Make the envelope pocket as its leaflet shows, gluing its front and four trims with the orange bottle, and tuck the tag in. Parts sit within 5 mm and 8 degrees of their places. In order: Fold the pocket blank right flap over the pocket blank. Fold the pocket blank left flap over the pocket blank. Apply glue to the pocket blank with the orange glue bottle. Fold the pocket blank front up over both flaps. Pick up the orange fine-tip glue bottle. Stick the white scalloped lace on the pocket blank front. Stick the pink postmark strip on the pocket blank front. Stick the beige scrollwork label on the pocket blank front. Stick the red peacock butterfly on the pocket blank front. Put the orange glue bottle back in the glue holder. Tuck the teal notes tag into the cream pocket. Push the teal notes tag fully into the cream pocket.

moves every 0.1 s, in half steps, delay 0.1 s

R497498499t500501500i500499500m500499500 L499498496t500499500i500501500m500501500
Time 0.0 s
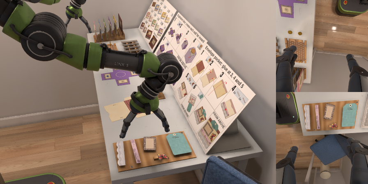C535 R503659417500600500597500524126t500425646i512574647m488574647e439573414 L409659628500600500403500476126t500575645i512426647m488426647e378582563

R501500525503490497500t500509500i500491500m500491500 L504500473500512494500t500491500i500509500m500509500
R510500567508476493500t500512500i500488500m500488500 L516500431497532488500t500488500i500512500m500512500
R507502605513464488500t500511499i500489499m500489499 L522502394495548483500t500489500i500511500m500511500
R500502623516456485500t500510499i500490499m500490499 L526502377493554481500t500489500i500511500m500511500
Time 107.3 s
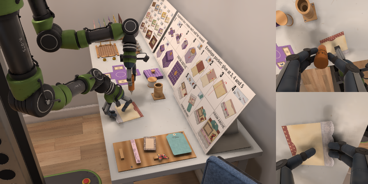C535 R475706498513599506409514462028t500477629i512522630m488522630e420622414 L489675518500600502490502400021t500520645i512482646m488482646e405621523

R489482494498500505500
R479472491494500511500
R471464488492500518500
R470464488491500521500
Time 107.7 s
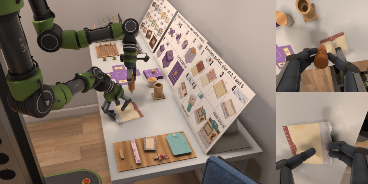C535 R473703497509600503408509462028t500477629i512522631m488522631e419622413 L489675518500600502490502400021t500520645i512482646m488482646e405621523

R477474492
R488486496497500508500
R495496498
hold
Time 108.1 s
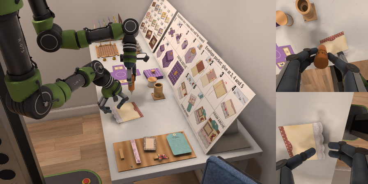C535 R469699495501600500408501462028t500477629i512522631m488522631e419622412 L489675518500600502490502400021t500520645i512482646m488482646e405621523

hold
R515484462500504500500t500505500i500495500m500495500
R533470422500508500500 L497498493
R546466389500510500500t500505500i500495500m500495500 L486488460
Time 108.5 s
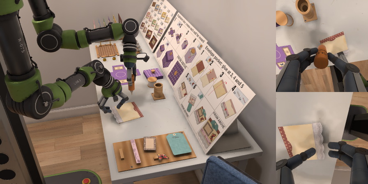C535 R471698492500600500407500463024t500479629i512520631m488520631e417622408 L489675518500600502490502400021t500520645i512482646m488482646e405621523

R549472381500510500500t500502499i500498499m500498499 L473478422
R549482379500512500500t500501500i500499500m500499500 L465486396501500502500
R549490379500512500500 L462504388
R551498379500512500500 L463532392501500502500
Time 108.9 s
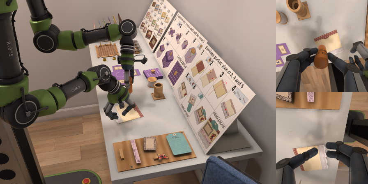C535 R480693472499600500405500469018t500482629i512517630m488517630e408620401 L485673505500600502490502401021t500520645i512482646m488482646e400622521

R551506380499512498500 L466548404
R552516382499512498500 L474540435
R547524391499512498500 L487522468
R532520425
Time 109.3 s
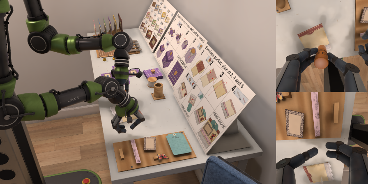C535 R489695451499600501403500476017t500482629i512517631m488517631e400619403 L480679490499600503490503401021t500520645i512482646m488482646e398622521

R515512462
R504504490 L498498501
R499500498497500499500
hold
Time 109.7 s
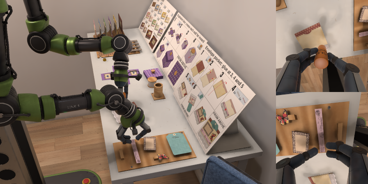C535 R493697444500600501402500478017t500482629i512517631m488517631e400619404 L480680489499600502490502401021t500520645i512482646m488482646e398622521

hold
R499514503
R497528503
R497534503500502500500
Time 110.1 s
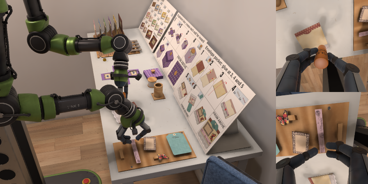C535 R493698444500600500402500478017t500482629i512517631m488517631e401620404 L480680489499600502490502401021t500520645i512482646m488482646e398622521

R496530501
R496522501
R496516501
R498508501
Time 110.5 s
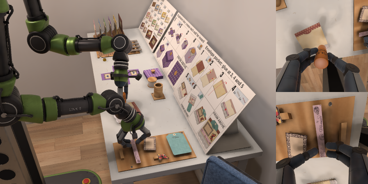C535 R492704444500600500402500479017t500482629i512517631m488517631e402620405 L480680489499600502490502401021t500520645i512482646m488482646e397622521

hold
hold
hold
Rt500504500i500496500m500496500 L500516500
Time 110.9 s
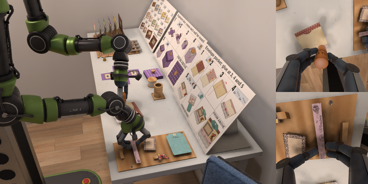C535 R492705444500600500402500479017t500482629i512517631m488517631e402620405 L480680489499600502490502401021t500520645i512482646m488482646e397622521

Rt500505500i500495500m500495500 L500530500
Rt500505500i500495500m500495500 L499536498
Rt500501500i500499500m500499500 L499530498500498500500
Rt500502499i500499499m500499499
